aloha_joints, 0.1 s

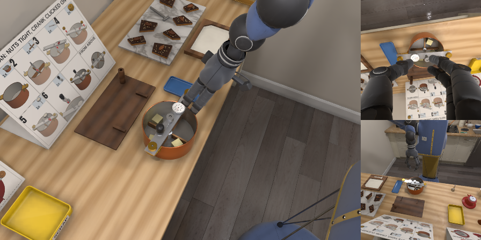R joints 130 27 -111 127 -66 10 104, 639 -35 228, 27 7 -96, 8 99 9, 35, tips 0 -29 177, 15 29 178, -15 28 178. Torso joints 654. Camera 467 454 901, 22 -50 -84, -86 -50 7
[2.269, 0.473, -1.945, 2.223, -1.146, 0.180, 1.823, 0.23, 0.000, -0.029, 0.177, 0.015, 0.029, 0.178, -0.015, 0.028, 0.178, 0.654]

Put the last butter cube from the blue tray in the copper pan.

[2.317, 0.526, -1.895, 2.339, -1.140, 0.160, 1.913, 0.23, 0.000, -0.029, 0.177, 0.015, 0.029, 0.178, -0.015, 0.029, 0.178, 0.654]
